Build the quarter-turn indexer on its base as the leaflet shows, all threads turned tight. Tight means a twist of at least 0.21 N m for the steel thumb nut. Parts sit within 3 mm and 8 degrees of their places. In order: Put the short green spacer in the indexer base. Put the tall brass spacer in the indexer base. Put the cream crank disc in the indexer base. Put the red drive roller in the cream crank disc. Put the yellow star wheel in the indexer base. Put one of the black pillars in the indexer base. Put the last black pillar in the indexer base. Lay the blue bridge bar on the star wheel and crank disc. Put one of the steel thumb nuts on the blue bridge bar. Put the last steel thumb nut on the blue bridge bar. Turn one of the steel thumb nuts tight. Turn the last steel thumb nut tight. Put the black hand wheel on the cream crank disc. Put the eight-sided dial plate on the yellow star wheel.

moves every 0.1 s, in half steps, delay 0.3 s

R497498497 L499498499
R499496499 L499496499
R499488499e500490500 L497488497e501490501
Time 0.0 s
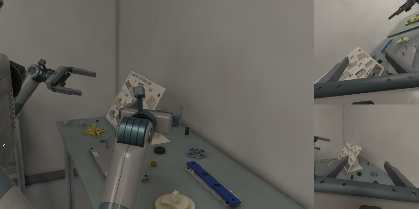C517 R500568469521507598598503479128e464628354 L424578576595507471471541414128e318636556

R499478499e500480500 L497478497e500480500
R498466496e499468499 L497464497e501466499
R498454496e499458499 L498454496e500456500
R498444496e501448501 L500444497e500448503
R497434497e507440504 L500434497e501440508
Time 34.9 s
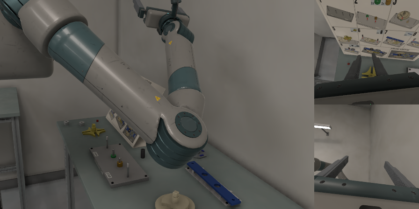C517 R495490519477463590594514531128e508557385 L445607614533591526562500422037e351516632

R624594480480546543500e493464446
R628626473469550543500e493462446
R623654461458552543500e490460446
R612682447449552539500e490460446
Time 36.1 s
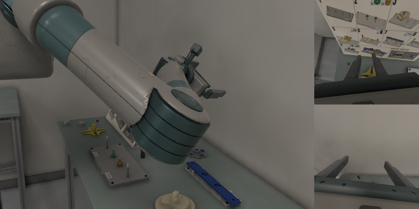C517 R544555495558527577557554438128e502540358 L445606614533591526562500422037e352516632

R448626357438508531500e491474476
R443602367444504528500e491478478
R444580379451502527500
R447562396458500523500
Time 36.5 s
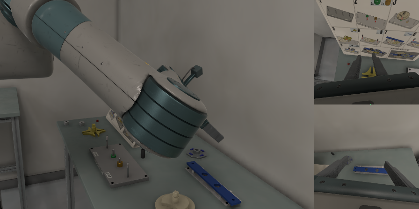C517 R539589467555569547540528413128e499533350 L445606614533591526562500422037e352516632

R456546415465500519500
R464532435474500516500
R474518455483500511500
R484510474490500507500
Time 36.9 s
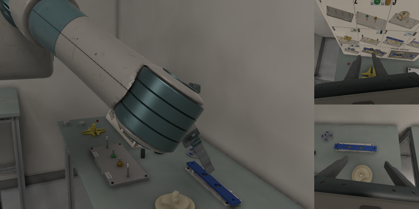C517 R530603446544587524536507407128e497529346 L445606614533591526562500422037e352516632

hold
hold
hold
hold
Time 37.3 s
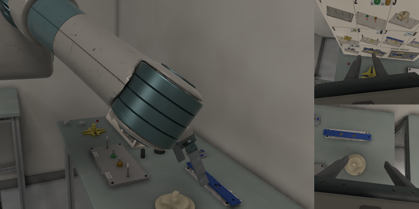C517 R526607439538591515536500407128e496528346 L445606614533591526562500422037e352516632

hold
hold
R497496497
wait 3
R497502503500494500460
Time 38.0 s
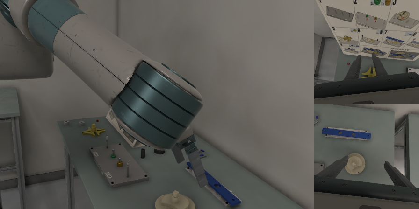C517 R525607439538591515536500407128e496528346 L445606614533591526562500422037e352516632

R494508508501486499460
R491514511502474496460
R491518514502466496460
R490520515502460496460
R488524519504456496483
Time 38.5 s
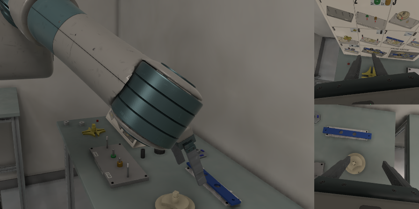C517 R525607439537591516539500408098e496528346 L445606614533591526562500422037e352516632

R487526521504454496500
R485528519504454496500
R487528518503454497500
R487528518503454497500
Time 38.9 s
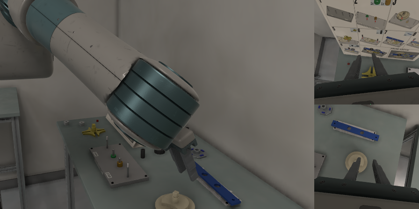C517 R524611442535590525558500419042e495527344 L445606614533591526562500422037e352516632

R485526519504454496500
R485526519506454497500
R484528518506454497500
R484528518504454499500
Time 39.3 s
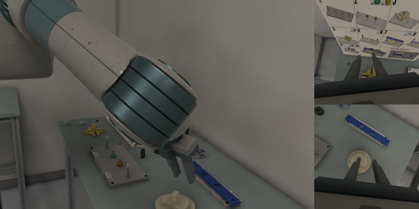C517 R522616446528589535578500438042e494526343 L445606614533591526562500422037e352516632

R483528516504456499500
R485524517504458499500
R487518512504466499500e524486516
R488512511503472500500e535474522
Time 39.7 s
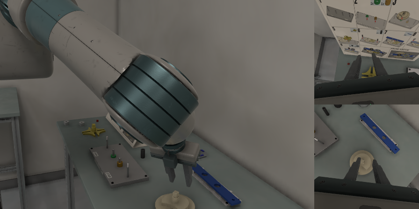C517 R519622450517588545594500465042e495526344 L445606614533591526562500422037e352516632

R493508507503478500500e544460530
R494510505503484500500e543464531
R494512503500488500500e536472527
Re523484519
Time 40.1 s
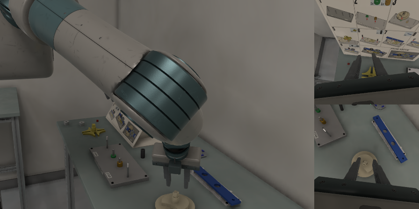C517 R517625452509587549598500482042e498524346 L445606614533591526562500422037e352516632

hold
R497500500
hold
hold
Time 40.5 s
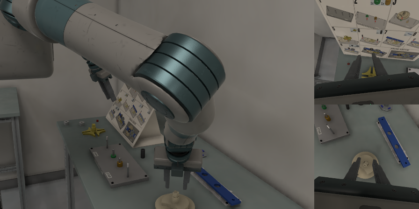C517 R516627453505586550600500491042e504519350 L445607614533591526562500422037e352516632

hold
R499518501e510506513
R498536504e518512525
R500548506e524516535
R501548507e523516533
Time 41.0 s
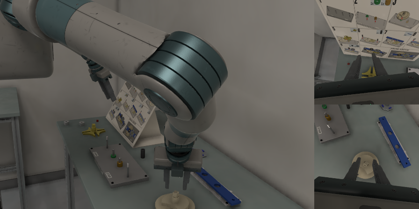C517 R516627453505586550600500491042e505519351 L445606614533591526562500422037e352516632

R500540506e519516529
R498530504e515510522
R497518500
hold
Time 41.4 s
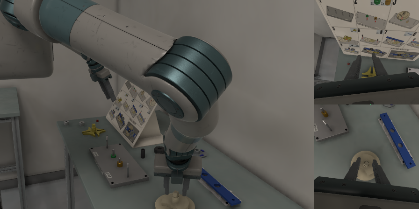C517 R517634454505586550600500491042e508521355 L445606614533591526562500422037e352516632

hold
R499500499
hold
hold
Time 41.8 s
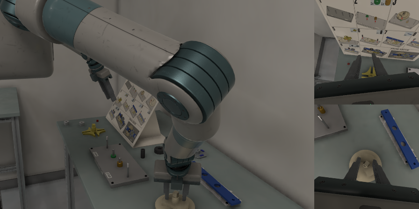C517 R517638454505586550600500491042e510523358 L445606614533591526562500422037e352516632

R499498499503500500460
R499498499503500500460
R497500497500500500466
hold
hold
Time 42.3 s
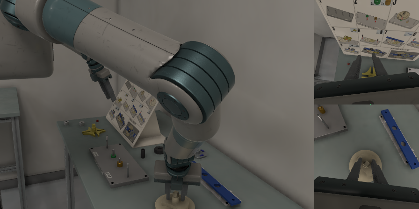C517 R517638454504586551600500491021e509523358 L445606614533591526562500422037e352516632

hold
R497476500
R496450504
R487420518500502500500
R474406530500506500500
R456416552500518500500
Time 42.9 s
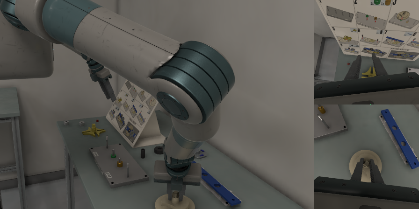C517 R517637454505586550600500491022e509521357 L445606614533591526562500422037e352516632

R441436572500532500500
R431458590503540500500
R428468601504542499500
R423476605504544499500
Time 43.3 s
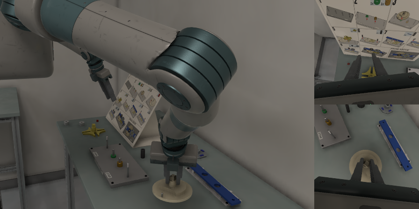C517 R513624459507587550599500487022e509518355 L445606614533591526562500422037e352516632

R420478605503544500500
R419482604503544500500
R419484604501542499500
R418488602500542500500 L497498497
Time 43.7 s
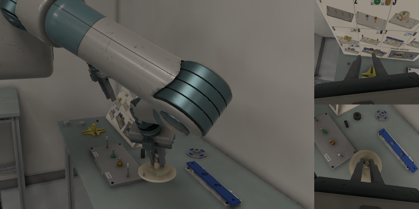C517 R501618475518586547593500464022e512533366 L445606614533591526562500422037e352516632

R416490604500542500500
R415492602500542500500
R416494601500542500500
R415496599501542499500
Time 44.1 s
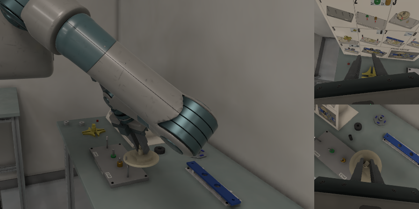C517 R486616495531586540579500439022e511560402 L445606614533591526562500422037e352516632

R418498597501542499500
R422506587500540500500e415544657
R434514573500536500500e464488655
R453528552500524500500e492470614
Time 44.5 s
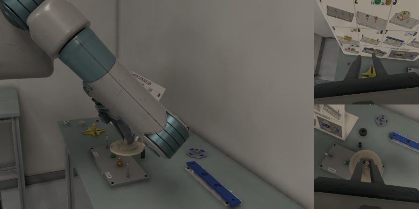C517 R472615513540586531561500421022e497576433 L445607614533591526562500422037e352516632

R475538532e499476564
R487540512e497496520
R493528501
R496514498
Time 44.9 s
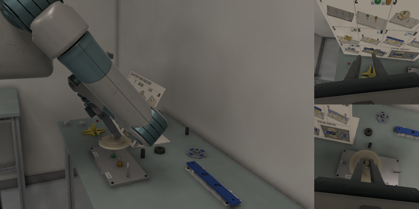C517 R462618525546586523546500411022e492576452 L445607614533591526562500422037e352516632

hold
R499500499
hold
hold
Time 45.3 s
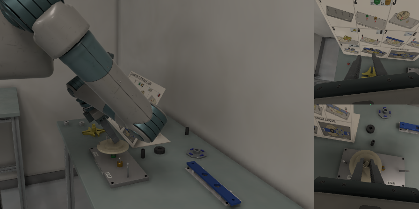C517 R460623527546586522544500410022e491575454 L445606614533591526562500422037e352516632

hold
hold
hold
R499498496
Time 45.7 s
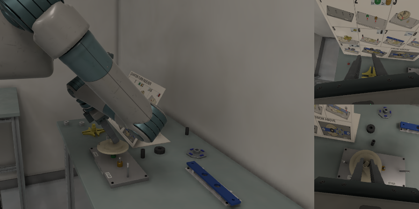C517 R460624527545586522544500410022e491575454 L445606614533591526562500422037e352516632

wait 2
R502500496
R503504497501502499500
R503508497
R500512497
R500516497500500500500
R497522497
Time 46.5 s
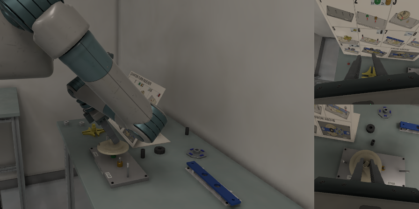C517 R461624527546586522544500410022e491575454 L445607614533591526562500422037e352516632

R499530496
R499530496
R499524496
R499516496
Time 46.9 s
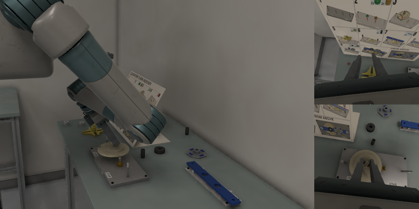C517 R461628527546586523544500410022e490576453 L445607614533591526562500422037e352516632

hold
hold
hold
R499500496500500500516 L487510510503498497494
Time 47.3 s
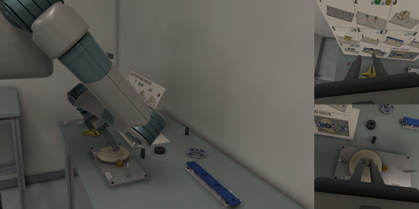C517 R461632527546586523544500410022e490577452 L445607614533591526562500422037e352516632

L474524522506496495500
L456542538507494490500
R499496496 L445556549509492489500
R499476496 L435566559512492486500
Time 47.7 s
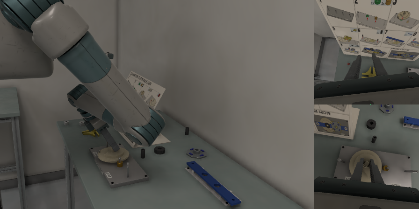C517 R461632527546586523544500410022e490577452 L444608615534590527563500422031e350515632

R503452494 L432572562512492486500
R516432482 L432572562512492486500
R534424463 L436572557513492488500
R557438438500500497500 L446568545510494490500
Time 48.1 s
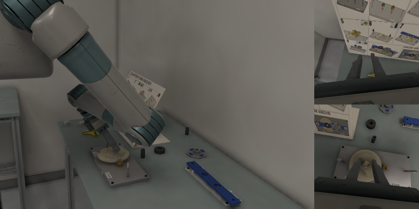C517 R461630527546586523544500410038e491577452 L435618624538586534566500425031e344513631

R575458419 L462564530507496493500
R586472408502500496500 L478556515
R591478404 L489544505
R591480404502498496500 L496526501
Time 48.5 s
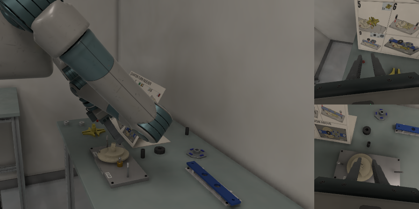C517 R466620522546586523544500410038e496573449 L426629633542581540569500428031e342514630

R589482402
R589480402 L499502499
R589480402501500499500
R591480404502500496500
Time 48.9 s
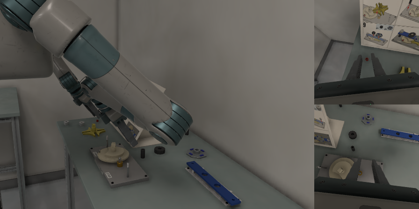C517 R481616506547585524544501410038e508566430 L423637636543580542570499429031e343519629

R589480402
R588480404502498496500
R589480402
R589480402
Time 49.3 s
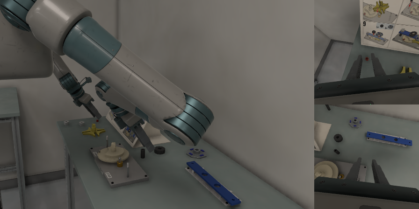C517 R496613490548584525545500411038e516555406 L423638636543580542570500429031e343520629

R588480404501498499500
R586480408503498497500
R580482413
R567484426
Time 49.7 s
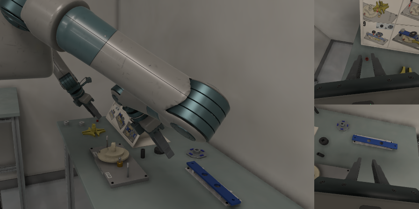C517 R514610472549583526546500411038e515537376 L423638636543580542570500429031e343520629

R554486441500500497500
R532492464
R516496482
R504498493
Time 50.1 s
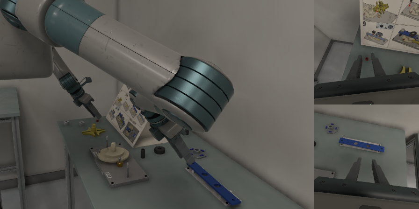C517 R526607459550582527547501412038e511528362 L423638635543580542570500429031e343520629

R500498497
hold
hold
hold
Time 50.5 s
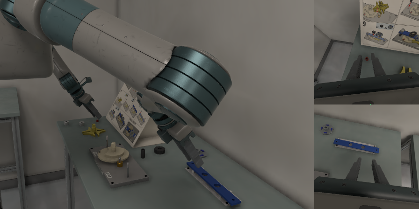C517 R530606455551582527547500412038e508524357 L423638636543580542570500429031e343520629

hold
R497500500
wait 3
L501510501
L504522504
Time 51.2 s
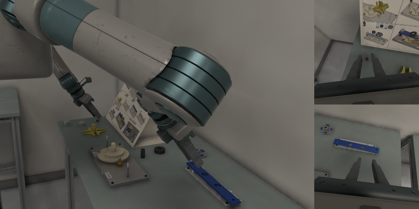C517 R530606455551582527547500412038e509524357 L423638636543580542570500429031e343520629

L505526506
L504522504
L503514503
hold
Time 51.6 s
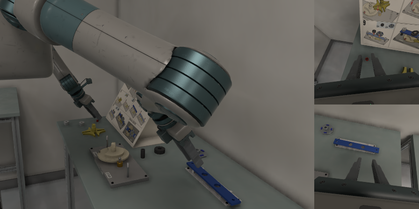C517 R530606455551582527547500412038e509524357 L423640636543580542570500429031e343521629

hold
hold
L499498499501500499468
hold
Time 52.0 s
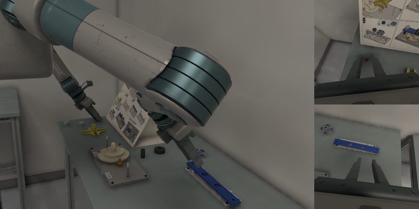C517 R530606455551582527547500412038e509524357 L424643637543580542570500429031e344524628

hold
hold
hold
hold
L499474496
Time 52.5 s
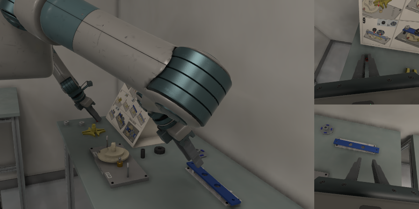C517 R530606455551582527547500412038e509524357 L424643637544579542570500429011e344524628

L500452489
L505432470500504500500
L510428447500512500500
L517438421500526500500
L521454400500536500500
L526470382500542500500
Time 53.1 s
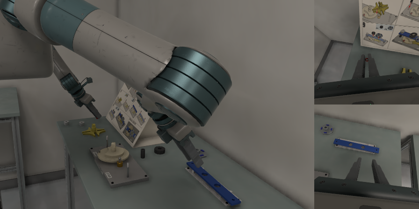C517 R530606455551582527547500412038e509524357 L424637635544580542570500428011e343520629

L528478369500546500500
L530482362500546500500
L530484359500546500500e520530501
L528486358499546499500e521538496
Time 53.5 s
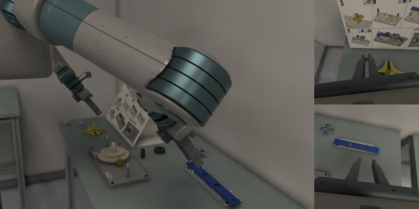C517 R530606455551582527547500412038e509524357 L428628620550580534556500417011e342516629

L528486358499546499500e526542498
L527488357499546499500
L528490358500546500500
L527492359500546500500
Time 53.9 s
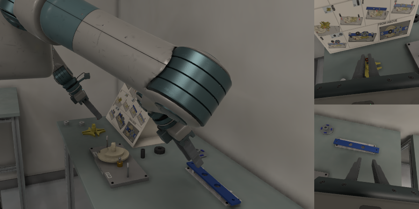C517 R530606455551582527547500412038e509524357 L433626596557580519531501405011e344521629

L526494358500548500500
L524496356500548500500
L524498356499546501500
L524498359499546501500
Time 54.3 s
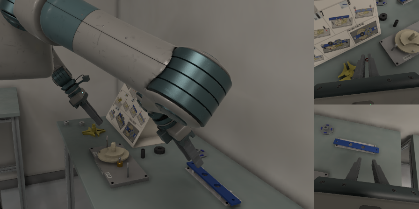C517 R530606455551582527547500412038e509524357 L438624572560580503505501400011e349531628

L523500363499546501500
L519504377499544499500
L514510399499540499500
L509522425500526500500
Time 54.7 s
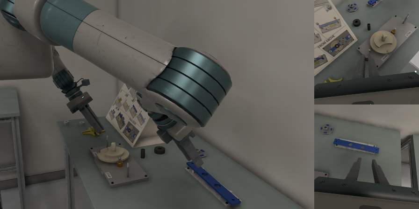C517 R530606455551582527547500412038e509524357 L443624548559580487477501403011e359544624

L506530451500514500500
L501532472
L499526487
hold
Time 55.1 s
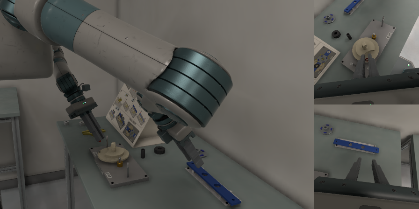C517 R530606455551582527547500412038e509524357 L446626530554580473455501411011e371553621

L499506499
hold
hold
hold
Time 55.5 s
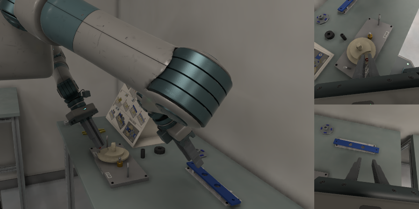C517 R530606455551582527547500412038e509524357 L446631526554580472453500412011e373557618

hold
hold
L497498503
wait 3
L499502499
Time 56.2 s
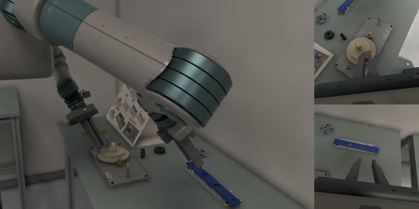C517 R530606455551582527547500412038e509524357 L446631526554580472453500412011e373557618

L499504499
L500508497
L499512499
L499514499
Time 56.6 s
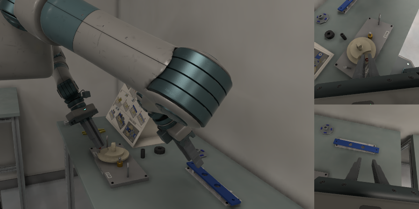C517 R530606455551582527547500412038e509524357 L446631526554580472453500412011e373557618

L497516500
L497514500
L499516501
L499510499
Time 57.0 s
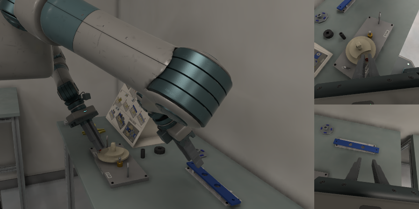C517 R530606455551582527547500412038e509524357 L446633526554580472453500412011e373558618

hold
hold
hold
L497498500500500500531
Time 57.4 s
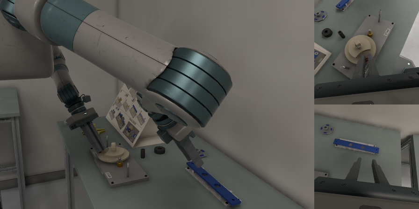C517 R530606455551582527547500412038e509524357 L446635526554580472453500412011e373558617

hold
hold
hold
hold
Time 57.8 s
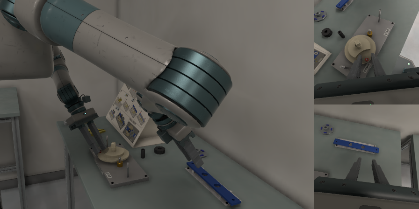C517 R530606455551582527547500412038e509524357 L446635526554580472453500412042e372558617

hold
L499488501
L497466503
L494450514500496500500
L491442531500488500500
L486452552500476500500
L479468572500466500500
